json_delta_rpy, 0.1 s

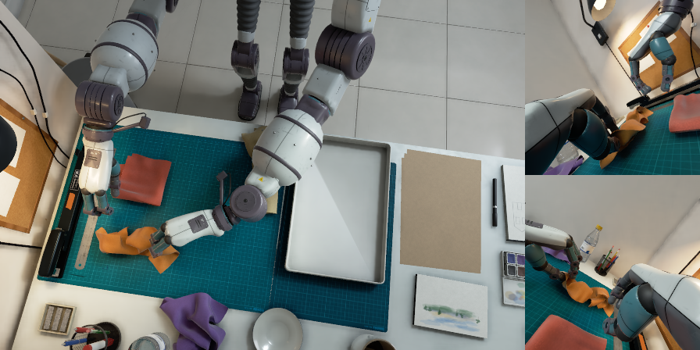R 754 -323 84, 35 -3 -94, 94 -7 35, 30, tips 22 32 153, 30 83 155, 6 83 155. L 841 -182 44, 37 -58 -72, -44 57 -69, 6, tips 22 -44 153, 30 -70 155, 6 -70 155. Base. Camera 924 78 1038, -29 -3 -96, -14 99 1

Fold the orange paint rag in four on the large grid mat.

{"left": {"position": {"x": -1.0, "y": 0.3, "z": -0.1}, "grip": 0.00, "thumb": {"thumb_x": 0.1, "thumb_y": -1.3, "thumb_z": 0.0}, "index": {"index_x": 0.0, "index_y": 1.3, "index_z": 0.0}, "middle": {"middle_x": 0.0, "middle_y": 1.1, "middle_z": 0.0}}}
